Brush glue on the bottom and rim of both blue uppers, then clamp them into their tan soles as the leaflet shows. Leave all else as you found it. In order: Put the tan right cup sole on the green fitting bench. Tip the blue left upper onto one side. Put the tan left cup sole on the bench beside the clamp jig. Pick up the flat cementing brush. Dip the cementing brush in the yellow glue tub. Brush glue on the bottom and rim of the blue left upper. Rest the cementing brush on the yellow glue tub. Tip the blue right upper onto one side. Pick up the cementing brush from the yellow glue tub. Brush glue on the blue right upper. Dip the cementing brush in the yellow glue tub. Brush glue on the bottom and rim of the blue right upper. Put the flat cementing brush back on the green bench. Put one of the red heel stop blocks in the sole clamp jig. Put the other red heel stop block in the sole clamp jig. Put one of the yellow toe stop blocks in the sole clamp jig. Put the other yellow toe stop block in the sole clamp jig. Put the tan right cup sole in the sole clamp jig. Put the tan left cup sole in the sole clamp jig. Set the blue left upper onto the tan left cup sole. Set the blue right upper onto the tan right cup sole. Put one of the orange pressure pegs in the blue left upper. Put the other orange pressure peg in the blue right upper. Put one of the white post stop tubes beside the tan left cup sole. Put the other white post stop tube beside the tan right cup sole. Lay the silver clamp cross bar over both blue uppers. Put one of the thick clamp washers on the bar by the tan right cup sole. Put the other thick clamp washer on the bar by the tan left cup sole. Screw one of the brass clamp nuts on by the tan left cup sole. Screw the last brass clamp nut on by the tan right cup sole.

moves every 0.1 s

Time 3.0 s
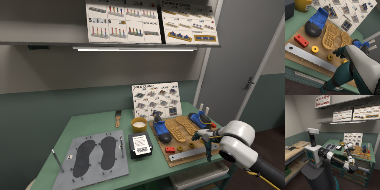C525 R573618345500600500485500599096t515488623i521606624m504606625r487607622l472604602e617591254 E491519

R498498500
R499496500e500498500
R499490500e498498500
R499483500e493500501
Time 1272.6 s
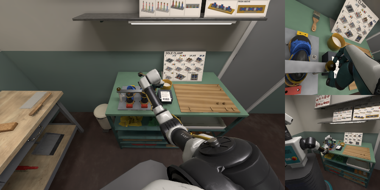C545 R522641403499600499547501588015t515526607i517565608m507545563r490543556l478542551e532620309 E470545

R497499500501506500500
hold
hold
R499499500
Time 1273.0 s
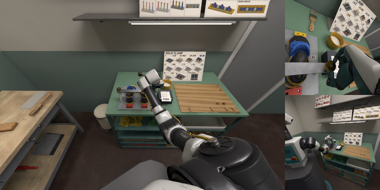C545 R522641403499600499551501586014t515526607i517565608m507545563r490543556l478542551e531620309 E470545

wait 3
Rt506515493i503486493
R497499501t502507497i501493497
R496499501t500499500i500501500
R495499502t499497500i499503500
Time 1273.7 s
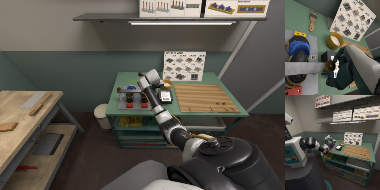C545 R523641403499600500551501586014t515526607i517565608m507545563r490543556l478542551e531620309 E470545

Rt500495501i500505500
R497498500t499491501i499511500m500499504r500499502l500499501
Rt499491500i499508500m500498507r500500504l500499503
Rt501496499m500498508r500499504l500499503
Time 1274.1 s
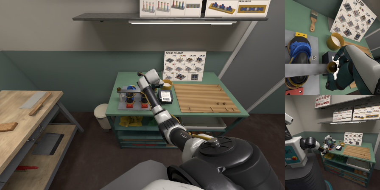C545 R522642403499600500551501586028t514517608i516575608m507544566r490542558l478541552e530620309 E470545

Rt502501498m500500506r500497504l501499506
Rm500501504r500497504l501499505
Rm500501503r500498504
Rr500500502
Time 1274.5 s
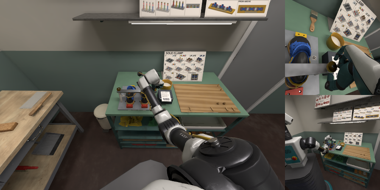C545 R522641403499600500551501586027t516518606i516576608m507544573r490539563l479540558e530620309 E470545

R499497499r500500502l500499501
R499498499500497500500
R498500499500492500500r500501502
R498501499500488499500
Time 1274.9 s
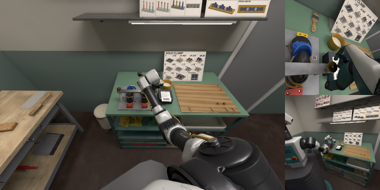C545 R522642403499600499547501588027t516518606i516576608m507544574r490540565l479539559e531620308 E470545

R498500499501486499500
R498499499501487500500
R498499499500489500500
R498498500500493500500
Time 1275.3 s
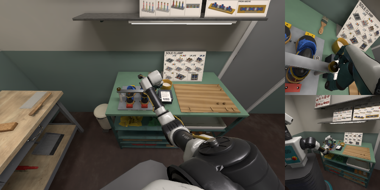C545 R521642404500600500530500595027t516518606i516576608m507544574r490540566l479539559e534621307 E470545

R499498499500497500500
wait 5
R500498499
hold
hold
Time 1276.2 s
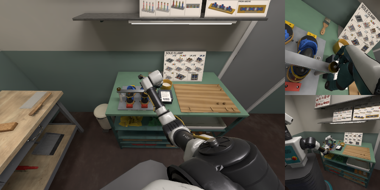C545 R521642404500600499527500596027t516518606i516576608m507544574r490540566l479539559e535621307 E470545

R501498498
R502497497
hold
hold
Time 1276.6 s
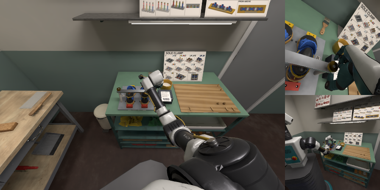C545 R521642403500600499527500596027t516518606i516576608m507544574r490540566l479539559e536621307 E470545

hold
Rt501504500i501495499
hold
R500498498t501504500i501495500
Ri500495500
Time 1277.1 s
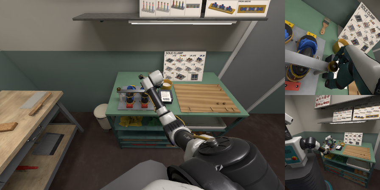C545 R521642403500600499527500596020t517522606i517571607m507544574r490540566l479539559e536621307 E470545

Rt500502500
Rt499498500i500495500
Rt499500500i500499500
Rt500505499i501494498m500500498r500500498l500501499
Rt501512497i502489495m500500497r500500497l501500497
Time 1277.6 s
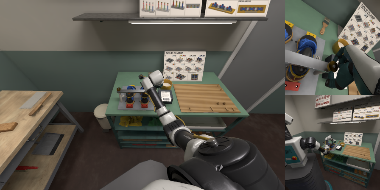C545 R522642403500600499527500596016t516524606i517567608m507544573r490540565l478539559e536621307 E470545

Rt502515495i503486493m500500497l501501497
Ri503486493m500500497r500500497
Rt502514495i503485493m500500497r500500497l501500498
Rt501509497i502488495m500500497l500500498
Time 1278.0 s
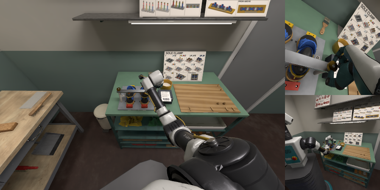C545 R522642403500600499527500596015t517526606i518567608m507544569r491540562l479539556e536621307 E470545

Rt500510497m500500497r500500497l500500498
Rt501511496i502486494m500500497l500500498
Rt501513495i502484493m500500497r499500497l500501498
Rt501515494i502483491m500500497l500501498
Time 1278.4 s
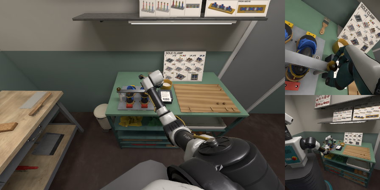C545 R522642403500600500527500596015t517526606i518567608m507544565r490540559l479540553e536621307 E470545

Rr500501498l500501498
R499499498500502500500m500501498
R499499498500505500500r500501499l500501499
R499499498500506500500
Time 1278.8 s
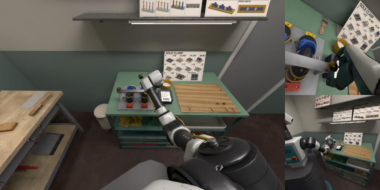C545 R521642403500600499531500595015t515526606i517567608m507545563r490541557l478541551e535621307 E470545

R500499498500506500500
R500499498500505500500r500501499
R500499498500504500500
hold
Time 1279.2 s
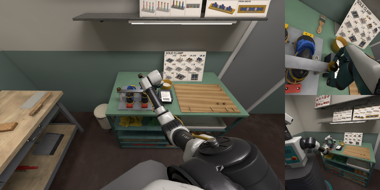C545 R522642403500600499536501593015t514526606i517567608m507545563r490542556l478542551e534621308 E470545

R500499498500502500500
R500499498500503499500
R500499498501503499500
R500499498501503500500
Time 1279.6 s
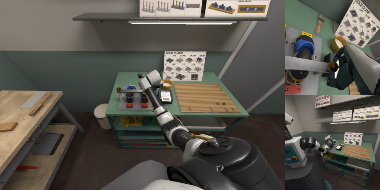C545 R522642403500600500539500592015t514526606i517567608m507545563r490542556l478542551e533621308 E470545

R500499498500503500500
R500499498500503500500
hold
R500499498500502500500t506515494i503483492r499501499
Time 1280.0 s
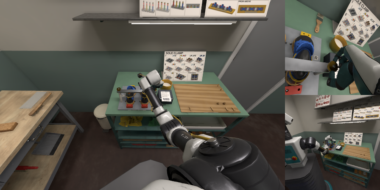C545 R521642403500600500541500591015t514526606i517567608m507545563r490542556l478542551e532621308 E470545

R500499498500503500500
R500499498500505500500
R499499498500506500500
R498499499500506500500
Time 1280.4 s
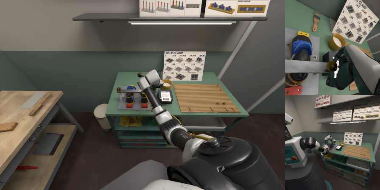C545 R522642403500600499547501588015t515526606i517567608m507545563r490543556l478542551e531620308 E470545

R498499499501506500500
R498498500501507500500
R498498500500507499500
R498498500500506499500
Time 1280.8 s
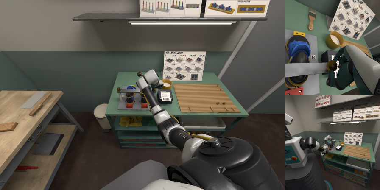C545 R522642403500600499554501584014t515526606i517566608m507545563r490543556l478542551e529620309 E470545

R498498500501506500500
hold
hold
hold
R499498499500500500500
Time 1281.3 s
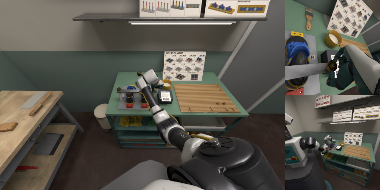C545 R522642403500600499558501582014t515526606i517566608m507545563r490543556l478542551e528620309 E470545

hold
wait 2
Rt503509497i502490496
R498498500t500502499i500498499
R497498501501501500500t500498500i500502500
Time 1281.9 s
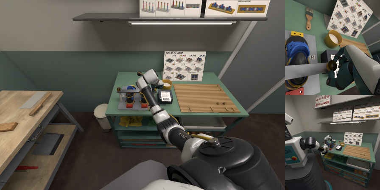C545 R522642403500600499558501582014t514527606i517567608m507545563r490543556l478542551e528620309 E470545

Rt500496500i500504500
Rt500492501i499508500m500499502r500499501l500499501
Rt498487503i498513500m500499505r500499502l500500503
Rt500492501i499509500m500498507r500498506l500499503
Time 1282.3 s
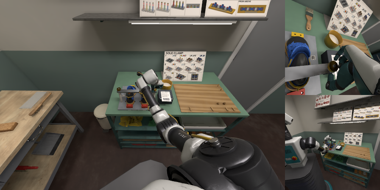C545 R522642403500600500558500581030t513516608i516578608m507544566r490542557l478541553e528619309 E470545

Rt501497500i499504500m500499507r500499504l501498506
Rt502501499m500500506
Rr501498503l500500503
Ri500499500m499501502r501498503l500500502
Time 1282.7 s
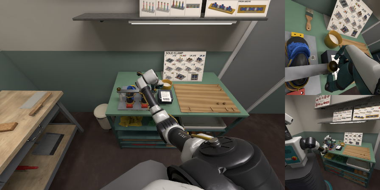C545 R522642403500600500558500581031t515515608i516579608m507543573r490540562l478540558e528619309 E470545

Rr500499503
R500497499m500500501r500501503l501499502
Rr500501501
R499492498r500501501
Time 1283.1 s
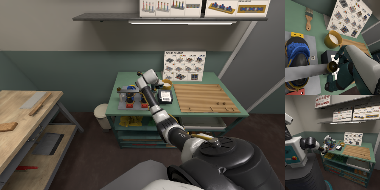C545 R522642403500600500558500581031t515515608i516579608m506544574r490540565l479539560e528619309 E470545

R499481498
R505472499
R518470501500501500500r500500501
R533476502
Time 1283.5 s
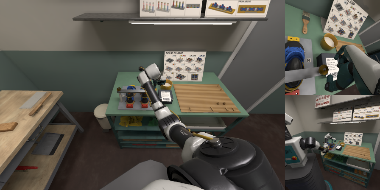C545 R527632404500600500559500581031t515515608i516579608m506544574r490540566l479539560e530617312 E470545

R548487503499502500500
R558496503499503499500
R561500503500503499500
R560499504501502500500
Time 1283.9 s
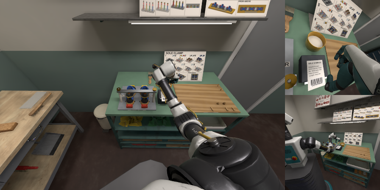C545 R550631406501600499562500579031t515515608i516579608m506544574r490540566l479539560e549614313 E470545

R560499504501502500500
R560498504500503500500
R559499503500503500500
R553499503501502500500
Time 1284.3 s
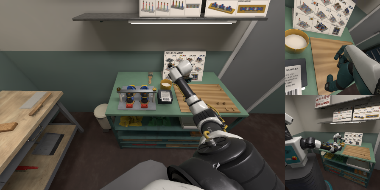C545 R575631408500600499564500577031t515515608i516579608m506544574r490540566l479539560e569606312 E470545

R541498501
R528497500501501500500
R513497500
hold
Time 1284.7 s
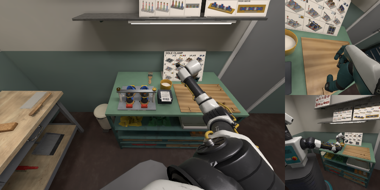C545 R585631409500600500565500576031t515515608i516579608m506544574r490540566l479539560e577601310 E470545

hold
hold
hold
hold
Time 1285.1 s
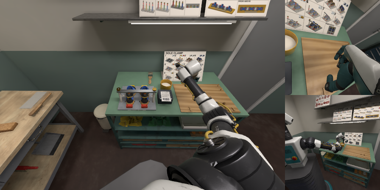C545 R585631409500600500565500576031t515515608i516579608m506544574r490540566l479539560e577601310 E470545

hold
hold
hold
hold
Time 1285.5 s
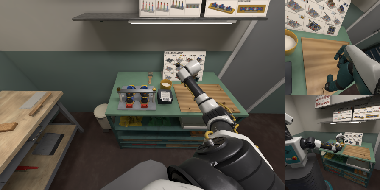C545 R585631409500600500565500576031t515515608i516579608m506544574r490540566l479539560e577601310 E470545

hold
hold
hold
hold
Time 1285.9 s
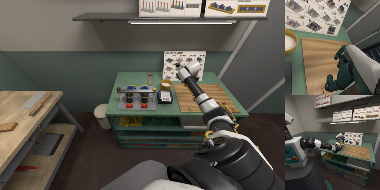C545 R585631409500600500565500576031t515515608i516579608m506544574r490540566l479539560e577601310 E470545

done
